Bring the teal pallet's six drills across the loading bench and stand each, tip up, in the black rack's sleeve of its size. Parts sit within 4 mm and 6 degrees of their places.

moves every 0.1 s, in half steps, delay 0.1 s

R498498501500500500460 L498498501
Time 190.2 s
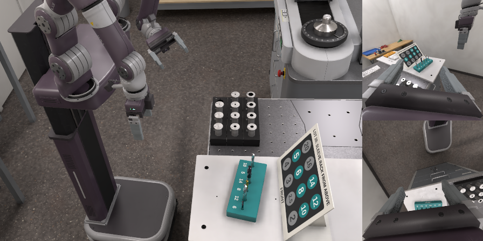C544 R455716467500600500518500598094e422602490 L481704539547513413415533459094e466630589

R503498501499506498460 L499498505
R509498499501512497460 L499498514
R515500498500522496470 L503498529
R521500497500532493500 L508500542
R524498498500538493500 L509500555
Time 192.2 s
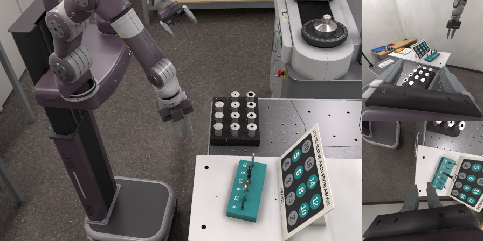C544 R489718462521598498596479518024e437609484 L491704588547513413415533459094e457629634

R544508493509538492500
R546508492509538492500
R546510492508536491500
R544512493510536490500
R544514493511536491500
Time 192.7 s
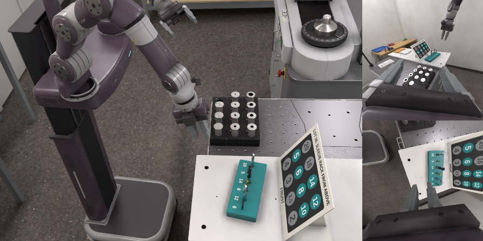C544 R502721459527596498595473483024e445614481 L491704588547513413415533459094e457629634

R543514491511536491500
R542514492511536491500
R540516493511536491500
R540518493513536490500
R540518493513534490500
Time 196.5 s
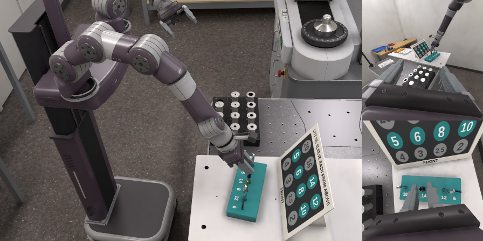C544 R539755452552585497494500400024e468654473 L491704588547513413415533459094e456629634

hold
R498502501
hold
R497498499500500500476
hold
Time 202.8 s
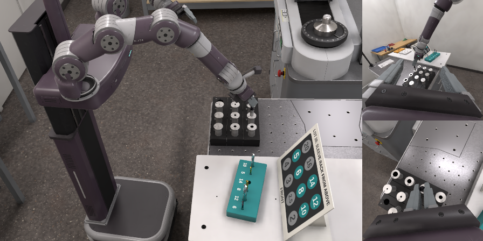C544 R551754530546585526551500414013e477656511 L491704589547513413415533459094e457629634

R497506499
hold
hold
R499502498500500500511
hold
hold
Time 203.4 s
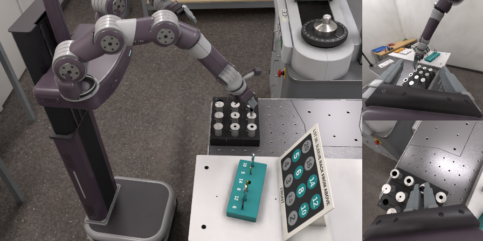C544 R551755530546585526551499414021e478657511 L491704589547513413415533459094e457629634

R496496498
R494488497
R491474496
R489460485
R485450470500502500500
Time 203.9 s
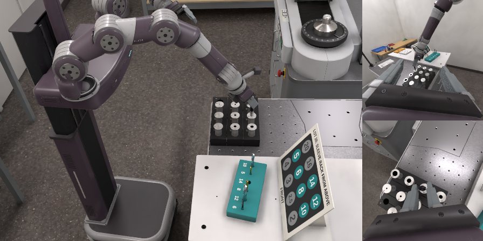C544 R551753530546585526551499414024e477655511 L491704589547513413415533459094e457629634

R482450446500508500500
R482458416500514500500
R482470397500518500500
R481480391501522502500
R481486386501526502500
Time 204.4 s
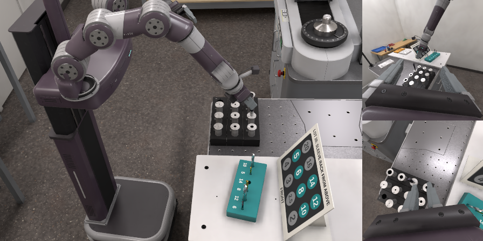C544 R547742513549585522543499410024e472643502 L491704589547513413415533459094e457629634

R481490384500528500500
R480492385500530500500
R481496386498532501500
R480500385498532501500
R480502385500530500500
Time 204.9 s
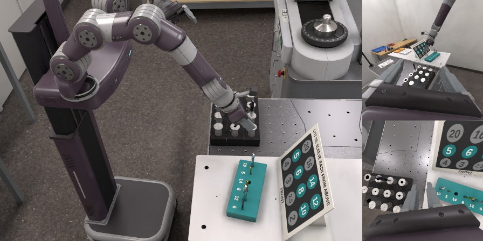C544 R542740483552585510518500402024e467640488 L491704588547513413415533459094e457629634

R480502385500530500500
R481506386498528501500
R482510388498526501500
R481516391500524500500
R481522400499520498500
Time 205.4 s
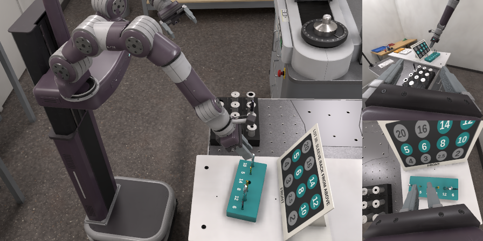C544 R537741453553585496492500400024e465641475 L491704588547513413415533459094e457629634

R484526419497514499500
R489528444498508501500
R494526469
R497518490
R499506498499500498500
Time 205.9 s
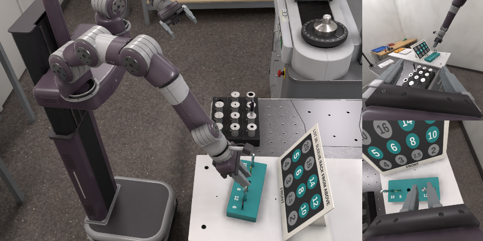C544 R533749434551585490481500402024e464649465 L491704588547513413415533459094e457629634

R497500502
hold
hold
R498512501
R497526502
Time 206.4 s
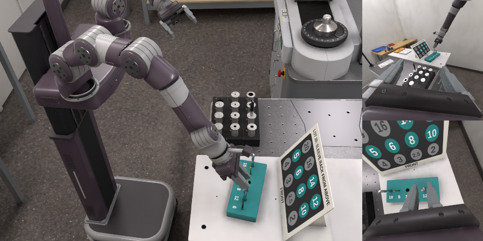C544 R533750434552585490481500402024e464650465 L491704588547513413415533459094e457629634

R494534501
R496534500
R496526500
R498514501
R498504501
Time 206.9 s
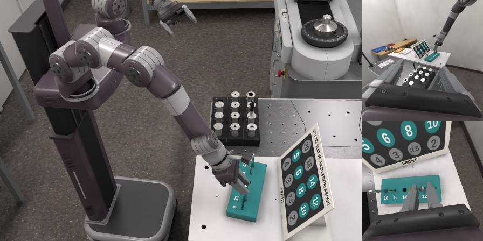C544 R533758434552585490481500402024e465657464 L491704588547513413415533459094e457629634

hold
hold
R497498499500500500476
hold
hold
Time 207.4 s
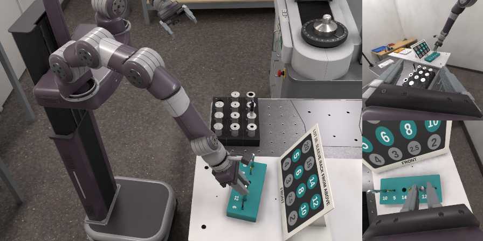C544 R533759434552585490481500402011e465658464 L491704588547513413415533459094e457629634

hold
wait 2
R498486501
R498472501
R497454502
R492444507
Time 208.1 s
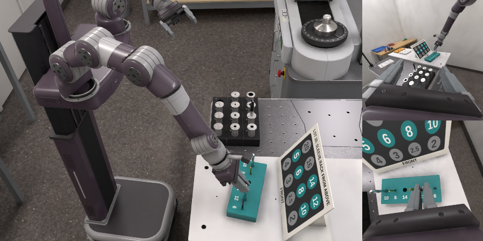C544 R533756434552585490481500402011e465656465 L491704588547513413415533459094e457629634

R484446528500496500500
R478456554503492501500
R479462579505486501500
R484470597506480503500
R494478605508476502500
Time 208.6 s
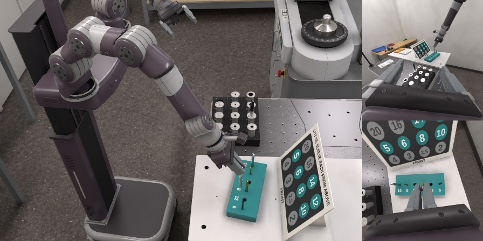C544 R530744445553585494486501401011e461642470 L491704588547513413415533459094e457629634

R505482608508472502500
R512488609510472501500
R519490609510470501500
R525494608509470499500
R530498605509470499500
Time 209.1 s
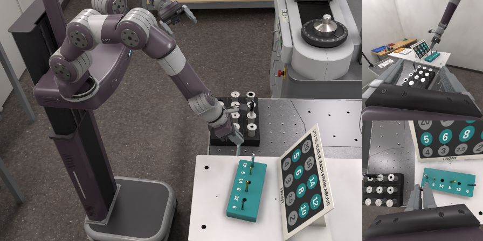C544 R532740473550586512510508401011e463637481 L491704588547513413415533459094e457629634

R536500602509472499500
R539504600509474499500
R543510595509478499500
R544516588507482500500
R539522572504486500500
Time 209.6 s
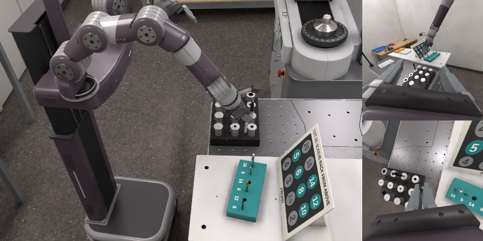C544 R543741499545584529534515407011e471643491 L491704588547513413415533459094e457629634

R533526553503490498500
R521524529
R508520514
hold
R497502499
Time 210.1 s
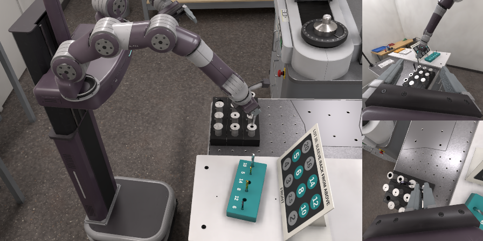C544 R551748511542584535540517410011e477653496 L491704589547513413415533459094e456629634

hold
hold
hold
R496502498
R494504497
R496506498
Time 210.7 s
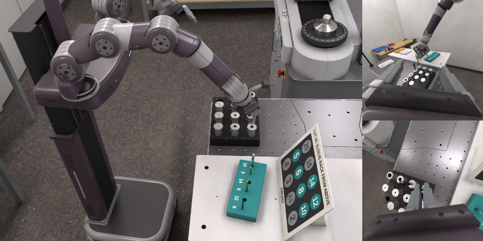C544 R551748512542584535540517410011e477653496 L491704589547513413415533459094e457629634

R496504498
R496504498
R498502497
hold
R500500496
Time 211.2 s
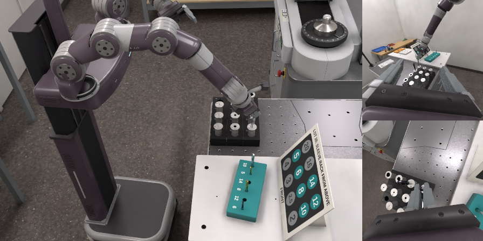C544 R551750511542584535540517410011e477655496 L491704589547513413415533459094e457629634

hold
R496500498497500499500
R497498502494500497500
R494498506491500496500
R492498507490500494500
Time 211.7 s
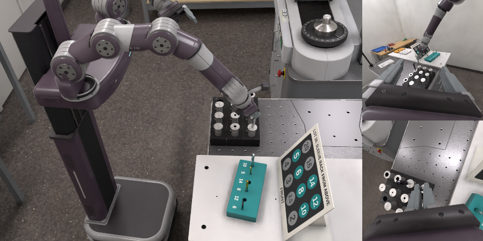C544 R551751511543584533541515410011e477655497 L491704588547513413415533459094e457629634

R492500507490500494500
R492500507491500496500
R494500506491500496500
R494504506491500496500
R494504506493500495500
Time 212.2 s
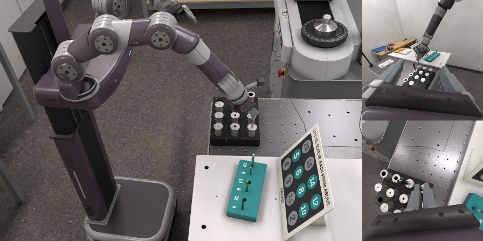C544 R550751513546585525541504409011e476653501 L491704589547513413415533459094e457629634

R495504503
R496508500497500499500
R496510498
R496510498
R496510498
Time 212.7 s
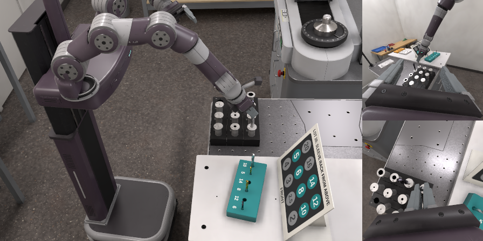C544 R550753514548585521541500409011e476654503 L491704589547513413415533459094e457629634

R497510499
R497510499
R496508498
hold
hold
